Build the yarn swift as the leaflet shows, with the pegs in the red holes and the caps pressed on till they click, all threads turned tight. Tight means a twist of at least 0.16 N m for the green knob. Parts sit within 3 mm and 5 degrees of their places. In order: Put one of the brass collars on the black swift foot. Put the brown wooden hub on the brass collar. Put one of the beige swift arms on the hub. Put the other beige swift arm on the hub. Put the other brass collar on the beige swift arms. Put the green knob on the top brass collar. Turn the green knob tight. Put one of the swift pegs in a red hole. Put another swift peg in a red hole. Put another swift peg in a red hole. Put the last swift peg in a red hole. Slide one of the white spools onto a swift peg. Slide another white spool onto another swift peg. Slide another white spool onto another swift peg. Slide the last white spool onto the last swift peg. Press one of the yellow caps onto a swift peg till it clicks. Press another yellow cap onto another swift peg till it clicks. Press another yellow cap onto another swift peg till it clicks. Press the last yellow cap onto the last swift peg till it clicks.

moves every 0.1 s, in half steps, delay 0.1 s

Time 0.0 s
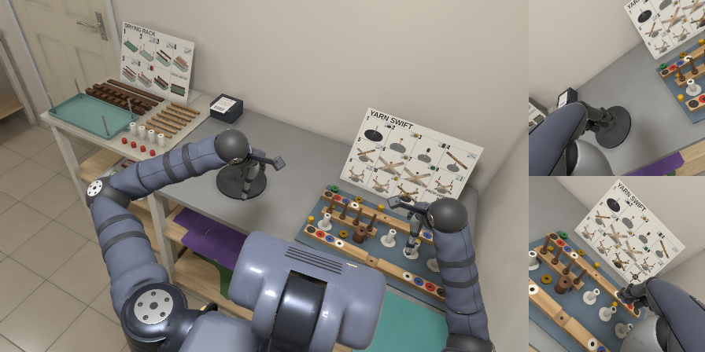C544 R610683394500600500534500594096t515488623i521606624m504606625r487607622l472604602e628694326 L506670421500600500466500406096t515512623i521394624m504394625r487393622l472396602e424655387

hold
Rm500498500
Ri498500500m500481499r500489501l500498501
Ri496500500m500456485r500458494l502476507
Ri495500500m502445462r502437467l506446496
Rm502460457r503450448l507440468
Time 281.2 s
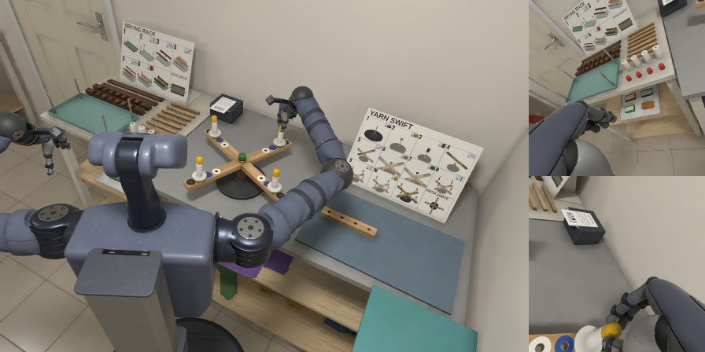C544 R531704533494600500483499599013t515532624i522560626m505560625r490543556l478542551e565673435 L356691455500600500500500400096t515512623i521394624m504394625r487393622l472396602e311672370

R506516504
R504520502
R502522500498500500500
R502524500
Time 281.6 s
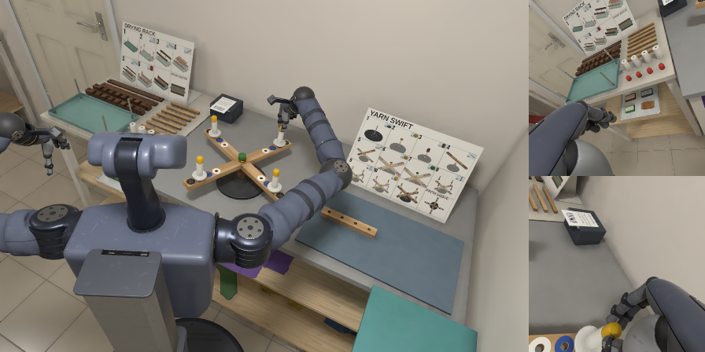C544 R531705533492600499483500599013t516532624i522560626m505560625r490543556l478542551e564674436 L356691455500600500500500400096t515512623i521394624m504394625r487393622l472396602e311672370

R504528502t503531487
R504530502
R504530500
Ri498481492m500487494
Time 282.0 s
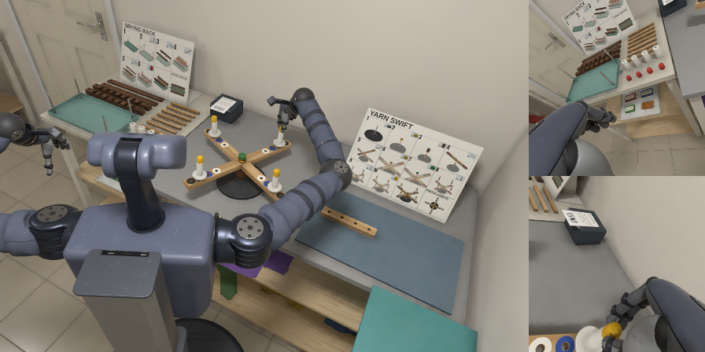C544 R531705533492600499483499599013t516532624i522560626m505560624r490543556l478542551e564674436 L356691454500600500500500400096t515512623i521394624m504394625r487393622l472396602e311672370

R504502504498500500500
hold
hold
hold
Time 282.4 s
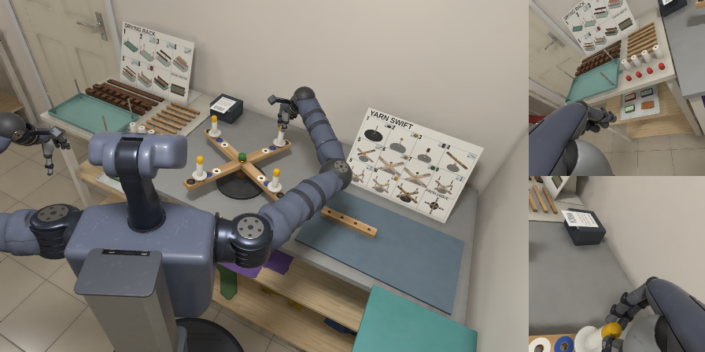C544 R532705534491600499483500599012t516532624i523560626m505560625r490543556l478542551e564674436 L356691455500600500500500400096t515512623i521394624m504394625r487393622l472396602e311672370

hold
hold
R504508500498500498500
R502504498498498496500
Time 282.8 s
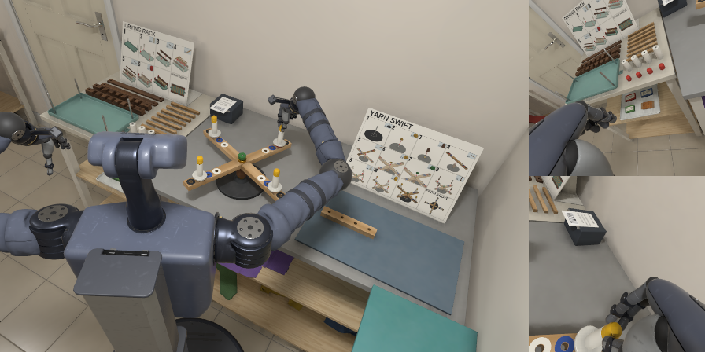C544 R532705533491600499483500599012t516532624i523560626m505560625r490543556l478542551e564674436 L356691455500600500500500400096t515512623i521394624m504394625r487393622l472396602e311672370

R500500498500498492500t502524491i498485495m500490495
R498494496504498492500t501508498i500495499m500496499
R494490494506500492500t500499500i500501500m500501500
R494490496504500494500t500498500i499502500m500502500
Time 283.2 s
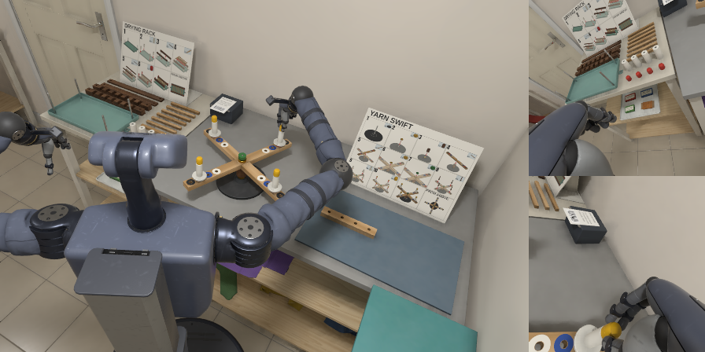C544 R531704533495600499482500598013t516532624i523560627m505560625r490543556l478542551e565674436 L356691455500600500500500400096t515512623i521394624m504394625r487393622l472396602e311672370

R496490496502500496500t500497499i499503499m500503499
R498494498502500498500t500497500i499504500m500504500
Rt500490500i500513499m501511500r500498504l501498502
R500500500t500493500i501510499m501508500r500499503l500499503
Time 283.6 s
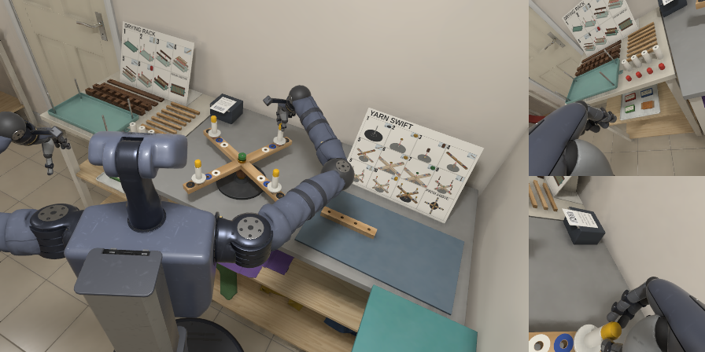C544 R531702532499600502482498598022t515528624i522565626m505565625r490543556l478542551e565673435 L356691455500600500500500400096t515512623i521394624m504394625r487393622l472396602e311672370

Ri501505499r500498507l501498506
R500498500m501501500r500499504
R500488498l500500502
R504474494r500500502l500500502
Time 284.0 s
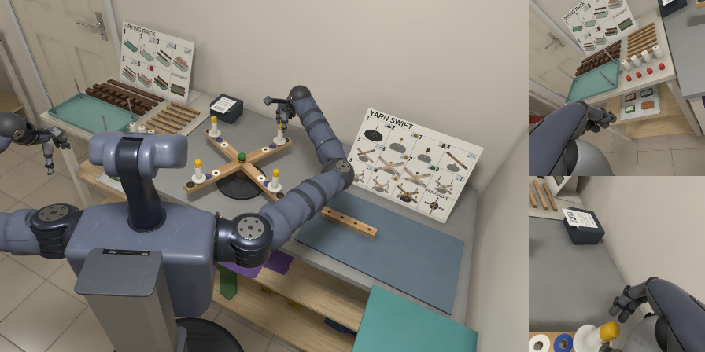C544 R531702532498600502482498598036t515522624i523572625m506572625r490540562l479539557e565673435 L356691455500600500500500400096t515512623i521394624m504394625r487393622l472396602e311672370

R515458485
R527448471500502500500t500495500i500505500m500505500r500500502
R535452463500512500500t500487500i500513500m500513500r500500502l500500501
R540462457498522500500t500484500i500516500m500516500
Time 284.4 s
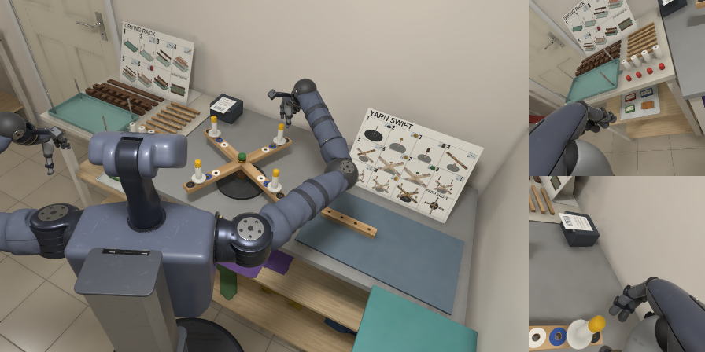C544 R535693528498600502484497599041t515519624i523575625m506575625r490540564l479539559e567670433 L356691455500600500500500400096t515512623i521394624m504394625r487393622l472396602e311672370

R546466454498528500500
R550468448498534500500e530482455
R556470440498536498500
R563472434498536498500
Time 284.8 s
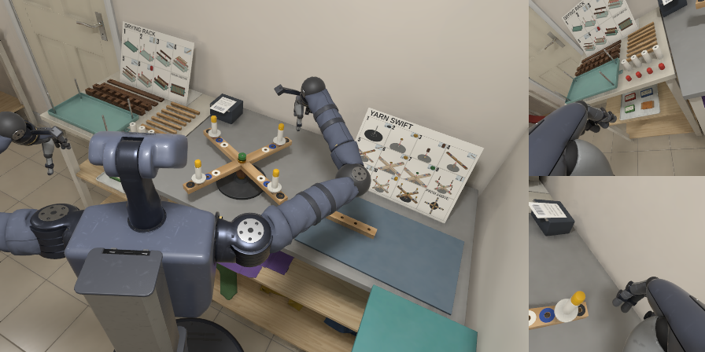C544 R545685517499600502507498600069t515505624i523589625m506589625r490540566l478539559e573667424 L356691455500600500500500400096t515512623i521394624m504394625r487393622l472396602e311672370

R563474432498536500500
R560476436498536500500
R554480444496536500500
R548482450496534500500
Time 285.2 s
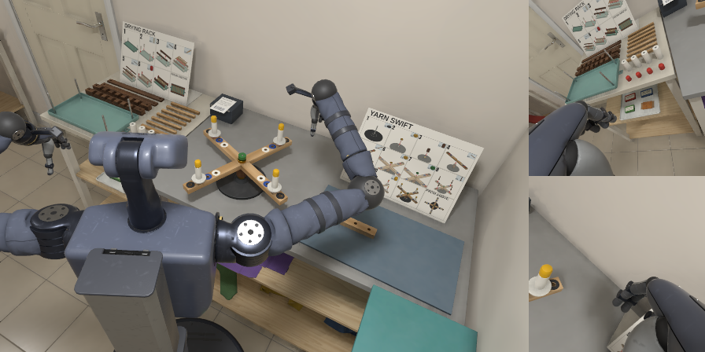C544 R559680503500600501534499594070t515504624i523589625m506589625r490540566l478539559e580666413 L356691455500600500500500400096t515512623i521394624m504394625r487393622l472396602e311672370

R544486454498526500500
R542492458498518500500
R533498465
R523504477
